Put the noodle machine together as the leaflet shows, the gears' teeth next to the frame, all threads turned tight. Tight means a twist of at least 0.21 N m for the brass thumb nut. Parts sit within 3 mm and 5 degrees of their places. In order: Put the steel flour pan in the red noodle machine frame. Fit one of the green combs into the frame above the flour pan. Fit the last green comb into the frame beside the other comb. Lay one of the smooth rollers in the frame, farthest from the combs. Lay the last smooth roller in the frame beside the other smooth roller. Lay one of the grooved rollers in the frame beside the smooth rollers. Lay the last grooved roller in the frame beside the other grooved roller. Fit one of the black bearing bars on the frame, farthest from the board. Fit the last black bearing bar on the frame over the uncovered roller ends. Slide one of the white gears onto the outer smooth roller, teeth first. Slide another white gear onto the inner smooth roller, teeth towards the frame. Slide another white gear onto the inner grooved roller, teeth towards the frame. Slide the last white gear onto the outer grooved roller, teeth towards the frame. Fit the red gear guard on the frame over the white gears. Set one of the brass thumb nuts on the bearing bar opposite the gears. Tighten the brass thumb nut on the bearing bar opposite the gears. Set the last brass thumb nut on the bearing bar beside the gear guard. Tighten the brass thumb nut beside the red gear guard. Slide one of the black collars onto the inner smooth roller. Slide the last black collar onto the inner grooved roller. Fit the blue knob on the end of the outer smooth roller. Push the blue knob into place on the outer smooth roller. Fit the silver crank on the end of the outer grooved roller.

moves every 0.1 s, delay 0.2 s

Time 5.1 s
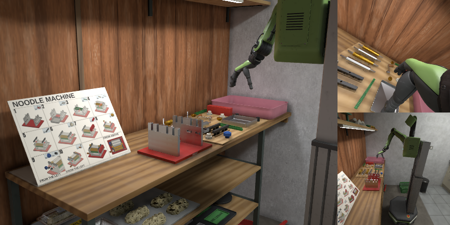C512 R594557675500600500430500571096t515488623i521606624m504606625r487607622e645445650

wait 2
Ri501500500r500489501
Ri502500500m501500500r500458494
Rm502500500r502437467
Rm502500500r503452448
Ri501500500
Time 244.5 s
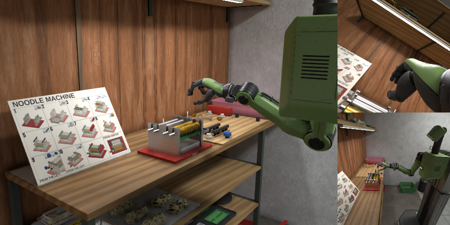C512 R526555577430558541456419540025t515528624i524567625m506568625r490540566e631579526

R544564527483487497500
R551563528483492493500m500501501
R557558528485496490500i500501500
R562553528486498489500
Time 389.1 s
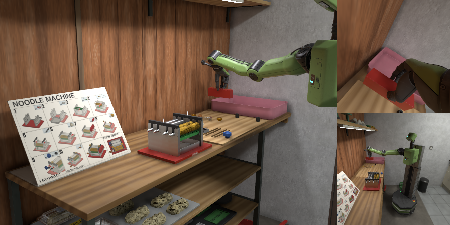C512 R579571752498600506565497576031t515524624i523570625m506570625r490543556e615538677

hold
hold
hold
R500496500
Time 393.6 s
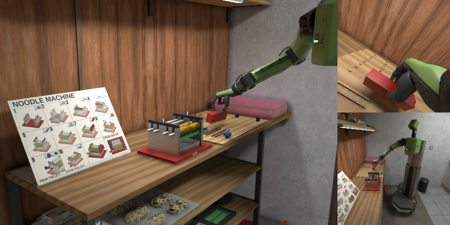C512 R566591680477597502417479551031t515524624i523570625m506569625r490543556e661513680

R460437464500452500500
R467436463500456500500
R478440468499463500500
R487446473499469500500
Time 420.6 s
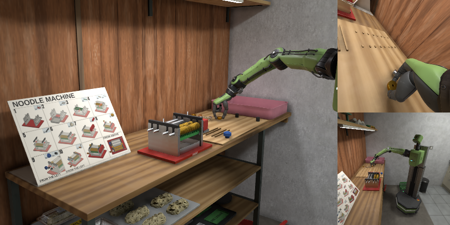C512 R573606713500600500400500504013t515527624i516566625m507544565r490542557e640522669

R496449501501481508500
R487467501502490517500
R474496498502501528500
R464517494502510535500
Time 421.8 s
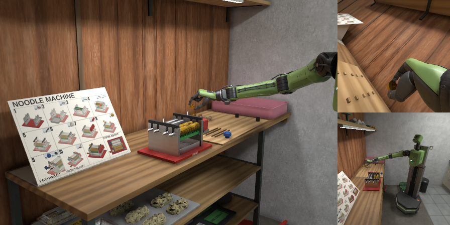C512 R531588699432570522429429504013t515527624i516566625m507545563r490543556e647557663

R440482428488511494500
R449481424488506490500
R458481421489502487500
R467481418491497485500t500514497
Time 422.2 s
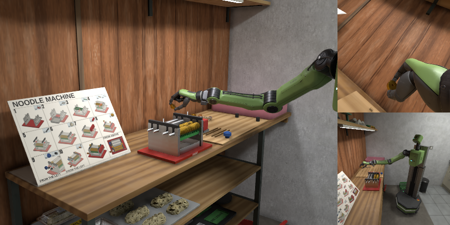C512 R507584678435571528435429527013t516528624i515566625m507545562r490543556e623573641

R474480416492494484500
R481479414493491483500
R487479413494488483500
R495478413496486482500
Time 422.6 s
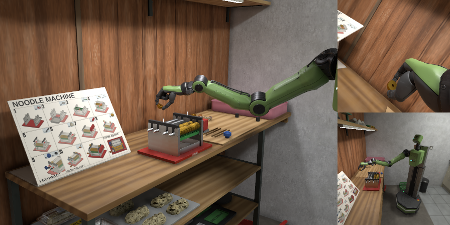C512 R489576639454587515421451537013t516527624i515566625m507545562r490543556e601569619

R501477415497485482500
R507477420498484483500
R512480427500484484500
R514484437500485486500
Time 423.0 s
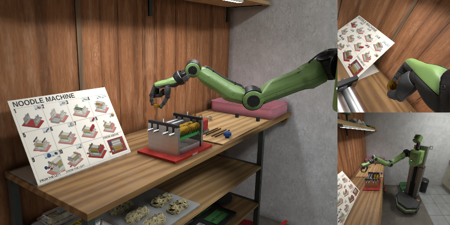C512 R488567603476597502405476522013t515528624i515566625m507545562r490543556e589558599

R515490448501487488500
R510503466501491492500
R505517484
R501518496500499499500
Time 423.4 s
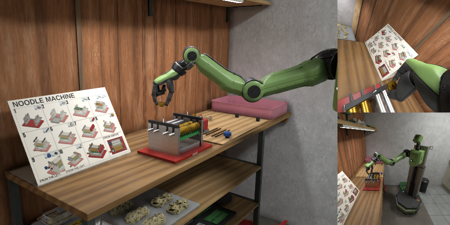C512 R493561579494600499400494503013t515528624i515566625m507545562r490543556e584548584

hold
hold
hold
hold
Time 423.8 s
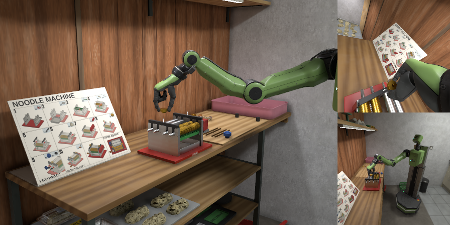C512 R495566573500600500400500497013t515528624i515566625m507545562r490543556e585550582

R500500500
hold
hold
R500505499500501499500
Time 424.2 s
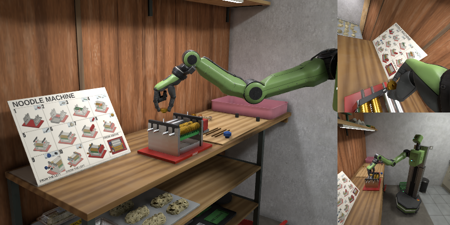C512 R495566572500600500400500497013t515528624i515566625m507545562r490543556e585550582

R499510498499501498500
R499512498
R499509498
R500506499
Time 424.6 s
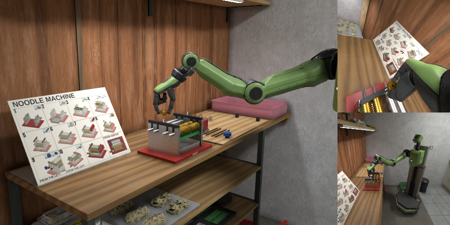C512 R495568572501600499400501497013t515528624i515566625m507545562r490543556e585550582

hold
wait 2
R500500500
R500503500500500499500
R500505500
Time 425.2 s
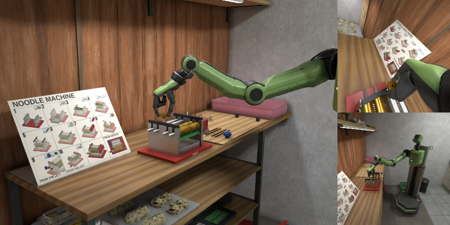C512 R495571571501600499400501497013t515528624i515566625m507545562r490543556e585551582

R500505500
R501505500
R501506500500501500500
R500505500
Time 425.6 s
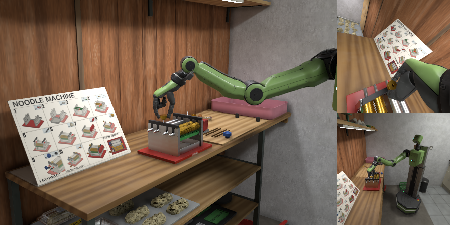C512 R495573571502600499400502498013t515528624i515566625m507545562r490543556e585551582

hold
hold
hold
R500500500500500500500
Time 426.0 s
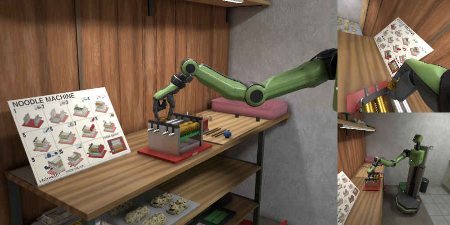C512 R495574571502600499400502498013t515528624i515566625m507545562r490543556e586552582

R500500500499501501500t502521493i503479493m500500501r500500501
R501500500497504502500t504537484i506464483m500500502
R501499501495508502500t506548473i509455472m500500501
R500499501493510501500t507547473i509455472
R500499501492511501500t508548473i509453471m500500499r500500499
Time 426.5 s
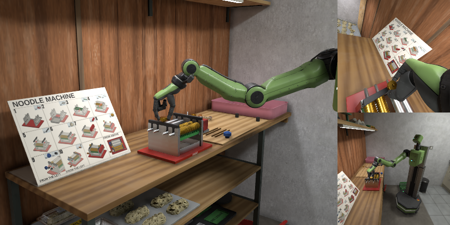C512 R495575571500600496400500502012t515529624i516566625m507545564r490543557e586554582

R500499502492511501500t509547473
R499499502493510502500t509546474
R499499502494509502500
R499499502495507501500t506532486i506465485
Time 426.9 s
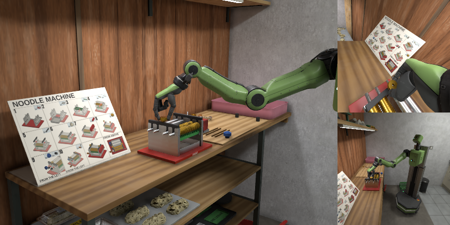C512 R495575571498599485402500518010t513530624i516567625m507545563r490543556e587556583

Rt501508498i501491498
Rt500499500i501501500
Rt500499500i501503500
Rt500498499i500504500
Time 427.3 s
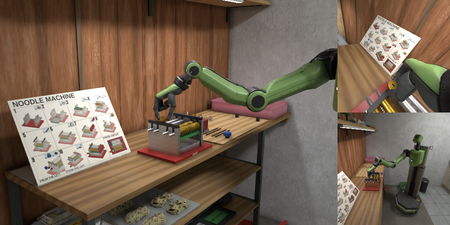C512 R495575571495598480403500525013t513528624i515567625m507545563r490543556e588558584

Ri500504500
Rt500499499i500501500
Ri500498500
Ri500497500
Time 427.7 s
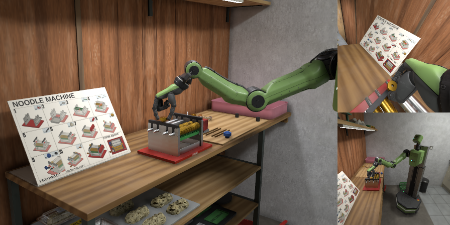C512 R495574572495598480403500525018t513525623i516572625m507545563r490543556e588558584

hold
hold
R500500493499500501500
R500500486498499501500
R505501486t500499501m500500501r500500501
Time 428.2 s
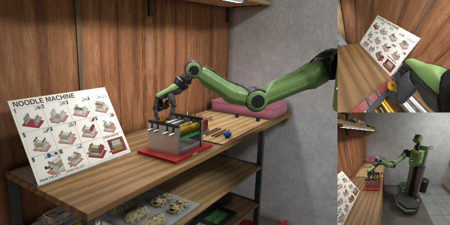C512 R495574572495598480403500525017t513525623i516569625m507545563r490543556e588558584

R510500492499499500500t500497501m500499503r500499503
R509500504500500500500t501497501i500501500m500499506r500499505
R506500514502501499500i499500500r500499504
R506500521503502499500
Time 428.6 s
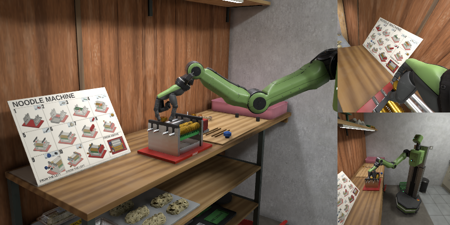C512 R497574567494597478403500524018t513524624i516570625m507544564r490542557e589560582

R506501523503503499500i498493499r500499501
R494501521i499489499
R479499512i501490499
R479499497500500500500i500498500m500500502r500500501
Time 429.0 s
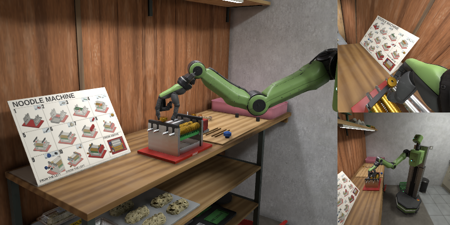C512 R499575574494598481403500526023t514522624i514576626m507544569r490541561e590562585

R488501485498499500500t500501500i500502500r500500503
R494500480498498501500t502502500i500503500m500500502
R496500479498498501500t507505500m500500502
R507501482498499501500t509508500
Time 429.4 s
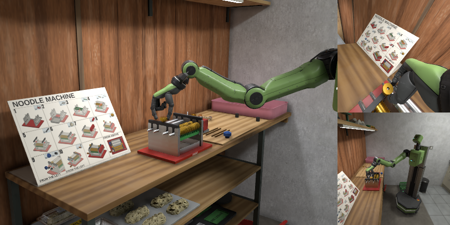C512 R492575574495598481403501526023t509518624i515569625m507543570r490541563e586555585

R521501490t506509499
R522501504500501500500t501502500m500500501r500500501
R512499515502501500500t499499500m500500502
R506500520503502499500t498499500
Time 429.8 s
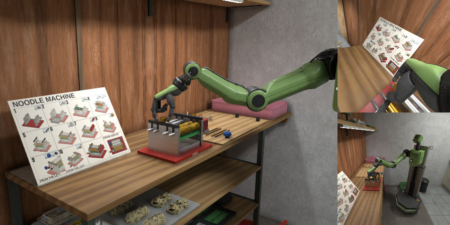C512 R494575567495597478403500524019t516523624i515570625m507543572r490541564e588559582

R505500523503503499500i499493499
R494499520i499490499
R479499511501501499500i500491499
R478499496500499499500t500499500i500498500
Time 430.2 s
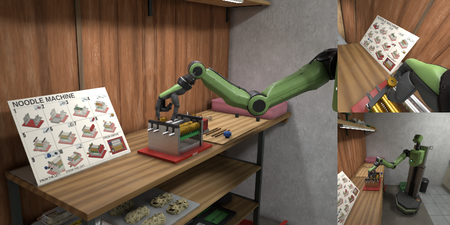C512 R499575574494598481404500526021t515523624i515576626m507543574r490541565e590562585

R488501485498498500500i500501500
R494500480i500502500
R496501479497499501500t507505500i500502500
R507501482498499501500t508508500
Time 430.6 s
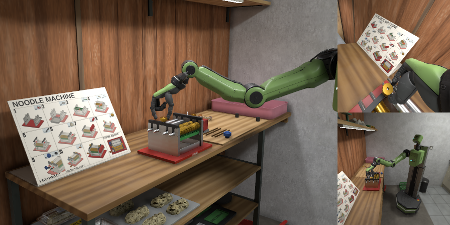C512 R492575575496598481403501526021t510520624i515569625m507543574r490541565e586554585

R521501490499499501500t506509500
R521501504500500500500t501502500r500500501
R512499515502502500500t499499500
R507500520503502499500t498498500
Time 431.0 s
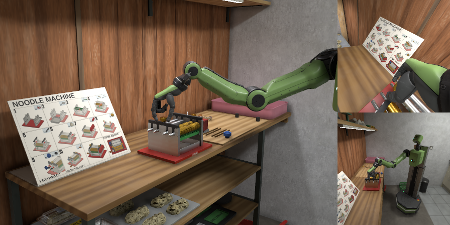C512 R495575567495597478403500524018t517524624i515571625m507543574r490541565e588559582

R505500522503502499500i499492499
R493500519502502499500i499489499
R479499511i500491499
R479499497499500500500i500499500
